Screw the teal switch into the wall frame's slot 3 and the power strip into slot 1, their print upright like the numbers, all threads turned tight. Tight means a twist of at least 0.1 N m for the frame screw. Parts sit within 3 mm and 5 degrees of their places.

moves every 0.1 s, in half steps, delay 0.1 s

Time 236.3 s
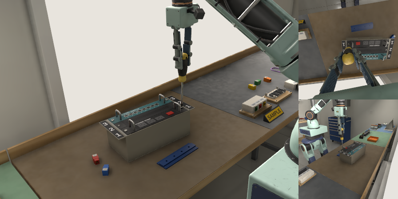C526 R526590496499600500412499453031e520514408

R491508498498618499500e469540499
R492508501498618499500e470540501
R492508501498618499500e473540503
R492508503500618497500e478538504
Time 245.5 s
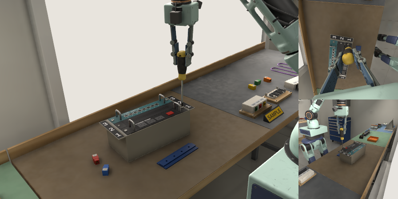C526 R526589499500600500585500448031e537501414

R500508500
R500514500500508500500
R501510498500548500500
R504506495498592499500e472516492
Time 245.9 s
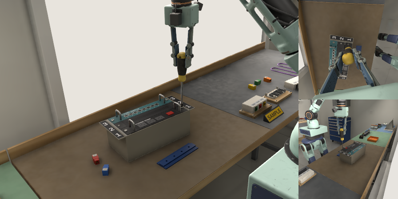C526 R527590499499600500577501436031e536501414

R502506494498612499500
R501508493500616497500e464524487
R499508492500618497500e461530487
R498508493498618499500e462530489
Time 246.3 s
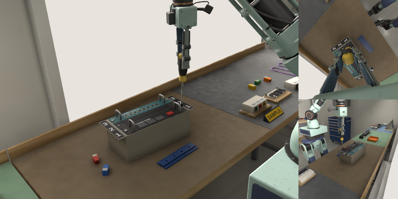C526 R527590497499600500491500400031e529505411

R495508493498618499500e462532489
R495508493500618497500e463534491
R494508495500618497500e464536493
R493508496498618499500e464538496
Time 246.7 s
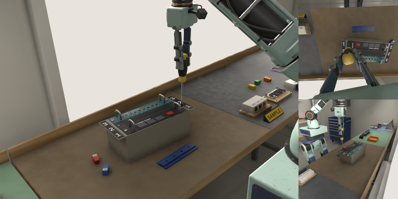C526 R526590496499600500417500443031e522512408

R491508498498618499500e466540497
R491508498500618497500e467540498
R492508501500616497500e470540501
R493508502498618499500e473540503
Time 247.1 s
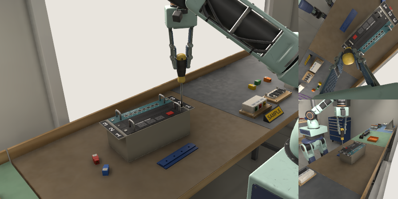C526 R525590496499600500404499528031e516519408

R493510505498618499500e476542506
R493510505500618497500e478542507
R495510506500618497500e479540509
R496510507500618497500e484538510
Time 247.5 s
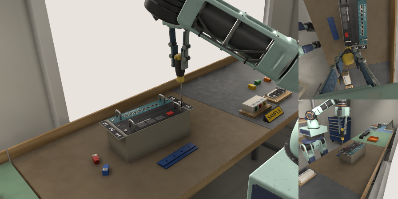C526 R524590497499600500450500587031e511527410

R499510507500618497500e485538511
R501510508500618497500e487536512
R502510507500618497500e488534511
R503508505500610497500e491530511
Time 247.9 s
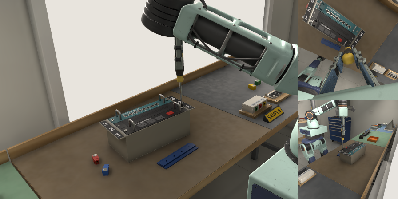C526 R524590499499600500545500590031e509534413

R502502504500568497500e495518506
R502494501500518497500
R500494497500456500500
R498494493500408500500e505478491
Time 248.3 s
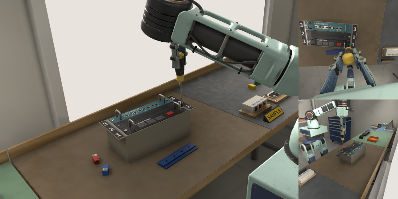C526 R524590499500600500549500587031e509534413

R497496492500388500500
R497500492500384500500e508474488
R500498494502384501500e510472488
R502498494500384503500
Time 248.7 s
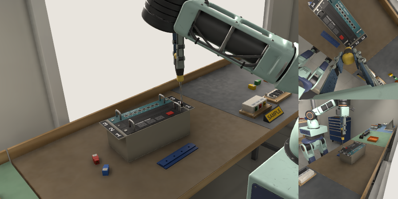C526 R523589497500600500456500590031e511528410

R504498493499384502500e515466492
R505500494500384500500e515470492
R505500497500382500500e518468492
R505498497500384500500
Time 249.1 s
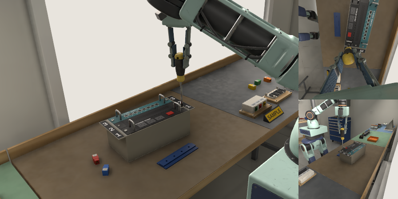C526 R524589496500600500406500533031e515521408

R508498499502386501500e524464497
R508500499500384503500
R507500501500382500500e529468504
R506498505500384500500
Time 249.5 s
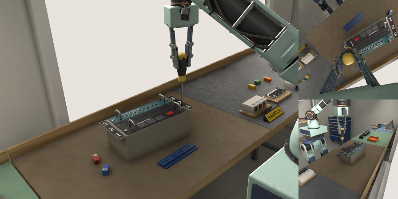C526 R526589496500600500414500449031e521513408

R503498505500384500500e530470508
R505498507502384501500
R503500505502384501500e530472508
R503498505500384500500
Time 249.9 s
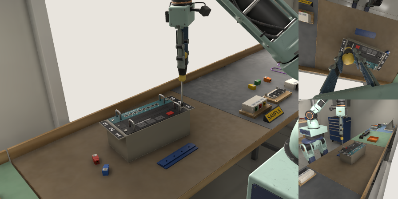C526 R527589498500600500495500400031e528506410

R499498507500384500500e531480513
R498498509500384503500
R496500507500384503500e529482512
R496498505502392501500e523486510
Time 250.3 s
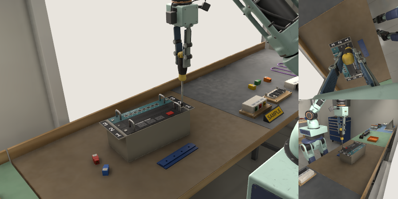C526 R527589499500600500573500432031e535502413

R496500502500432500500
R500500500500476500500
hold
hold
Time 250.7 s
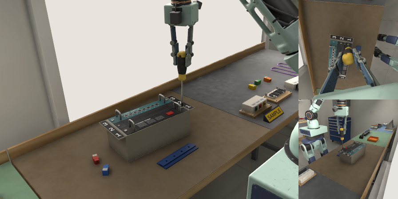C526 R526589499500600500585500448031e537501414

R500506500
R500512500500508500500
R501512498500548500500
R504506495498592499500e472516492
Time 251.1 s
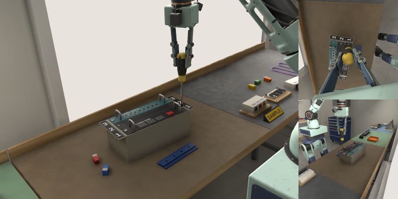C526 R527591499499600500577500436031e536501414

R502506494500612497500
R501506493500618497500e462524486
R501506493500618497500
R498506493498618499500e462530489
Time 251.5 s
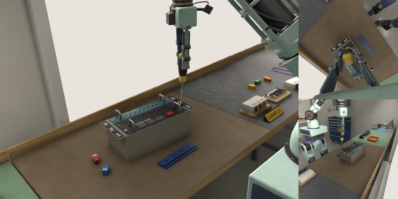C526 R527591498499600500491500400031e529505411

R497506495498618499500
R495506493500618497500e461534490
R494508495500618497500e462536491
R493508496500618497500e464538493
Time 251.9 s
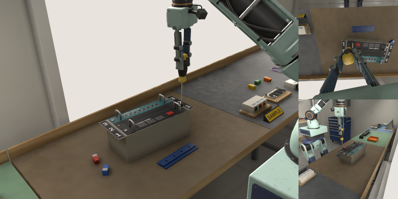C526 R526590496499600500418500443031e522512409

R491508498498618499500e466540497
R493508499498620499500e467542498
R492508501500618497500e470542501
R493508502500618497500e475540502
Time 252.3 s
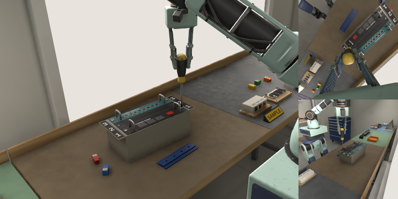C526 R525590496499600500402499518031e515520408

R493508505500616497500e476540506
R495508506498618499500e478540507
R495508506500618497500e479540509
R496508507500616497500e483538507
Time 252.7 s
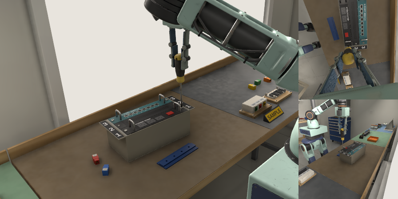C526 R524590497499600500450500587031e511527410

R499510507500618497500e487536509
R501510508500618497500e488534511
R502510507500618497500e488534511
R503508505500610497500e489532509
